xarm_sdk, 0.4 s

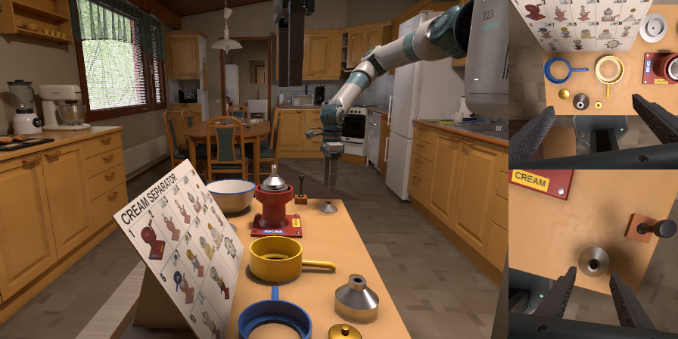R 328 -495 95, 0 0 -100, -1 -100 0, 56. L 565 -9 463, 0 0 -100, 0 -100 0, 128. Base. Camera 674 667 449, -6 -97 -24, -100 6 -1
right.set_servo_cartesian([327.9, -494.6, 95.0, -179.8, 0.3, -0.3])
right.set_gripper_position(369)
left.set_servo_cartesian([564.7, -8.8, 463.1, -179.9, 0.1, 0.0])
left.set_gripper_position(850)
base.move(0.0, 0.0, 0.0)

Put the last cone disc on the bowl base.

right.set_servo_cartesian([327.6, -495.2, 84.2, -180.0, 0.1, -0.4])
left.set_servo_cartesian([564.5, -8.5, 463.2, -179.9, 0.0, 0.0])
base.move(0.2, 0.0, 0.0)
